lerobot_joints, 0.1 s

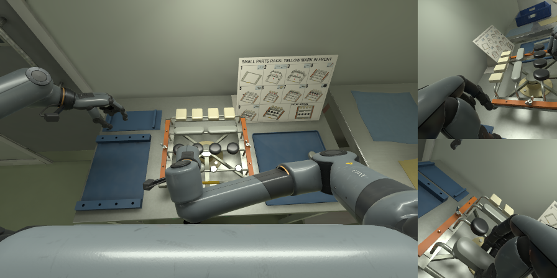R joints 39 24 -90 121 0 -99 99, 344 72 178, 0 0 -100, 100 4 0, 27, tips 17 24 124, 25 68 125, 6 68 125, -13 41 58. L joints 17 85 -32 104 123 -48 -45, 493 321 231, -12 -23 -97, -64 76 -11, 24, tips 17 -18 124, 26 -74 125, 6 -44 75, -13 -40 66. Torso joints 869. Base. Head 0 60. Camera 117 -1 753, 50 0 -87, 0 -100 0
{"right_j1.pos": 38.6, "right_j2.pos": 24.1, "right_j3.pos": -90.5, "right_j4.pos": 121.3, "right_j5.pos": -0.3, "right_j6.pos": -99.5, "right_j7.pos": 99.2, "right_grip.pos": 29, "right_thumb_x.pos": 16.9, "right_thumb_y.pos": 23.9, "right_thumb_z.pos": 123.6, "right_index_x.pos": 25.4, "right_index_y.pos": 67.9, "right_index_z.pos": 124.7, "right_middle_x.pos": 5.6, "right_middle_y.pos": 67.6, "right_middle_z.pos": 124.8, "right_ring_x.pos": -13.4, "right_ring_y.pos": 41.4, "right_ring_z.pos": 58.2, "left_j1.pos": 17.4, "left_j2.pos": 85.0, "left_j3.pos": -32.4, "left_j4.pos": 103.9, "left_j5.pos": 123.3, "left_j6.pos": -48.0, "left_j7.pos": -44.9, "left_grip.pos": 25, "left_thumb_x.pos": 16.9, "left_thumb_y.pos": -18.5, "left_thumb_z.pos": 123.9, "left_index_x.pos": 26.0, "left_index_y.pos": -74.5, "left_index_z.pos": 125.0, "left_middle_x.pos": 5.6, "left_middle_y.pos": -43.9, "left_middle_z.pos": 74.9, "left_ring_x.pos": -13.1, "left_ring_y.pos": -40.0, "left_ring_z.pos": 66.4, "t1.pos": 868.8, "forward.pos": 0.0, "left.pos": 0.0, "turn_left.pos": 0.0, "pan.pos": -0.1, "tilt.pos": 59.9}

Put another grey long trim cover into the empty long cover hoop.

{"right_j1.pos": 38.6, "right_j2.pos": 24.2, "right_j3.pos": -91.1, "right_j4.pos": 120.9, "right_j5.pos": -1.0, "right_j6.pos": -98.7, "right_j7.pos": 99.3, "right_grip.pos": 13, "right_thumb_x.pos": 17.7, "right_thumb_y.pos": 31.5, "right_thumb_z.pos": 122.1, "right_index_x.pos": 25.4, "right_index_y.pos": 63.9, "right_index_z.pos": 123.8, "right_middle_x.pos": 5.6, "right_middle_y.pos": 63.9, "right_middle_z.pos": 122.9, "right_ring_x.pos": -13.3, "right_ring_y.pos": 41.5, "right_ring_z.pos": 58.1, "left_j1.pos": 17.4, "left_j2.pos": 85.1, "left_j3.pos": -32.4, "left_j4.pos": 103.9, "left_j5.pos": 123.3, "left_j6.pos": -47.9, "left_j7.pos": -44.8, "left_grip.pos": 25, "left_thumb_x.pos": 16.5, "left_thumb_y.pos": -17.7, "left_thumb_z.pos": 123.7, "left_index_x.pos": 26.0, "left_index_y.pos": -74.5, "left_index_z.pos": 124.9, "left_middle_x.pos": 5.6, "left_middle_y.pos": -43.9, "left_middle_z.pos": 74.8, "left_ring_x.pos": -13.3, "left_ring_y.pos": -40.5, "left_ring_z.pos": 66.5, "t1.pos": 868.8, "forward.pos": 0.0, "left.pos": -0.1, "turn_left.pos": 0.0, "pan.pos": 0.0, "tilt.pos": 59.9}
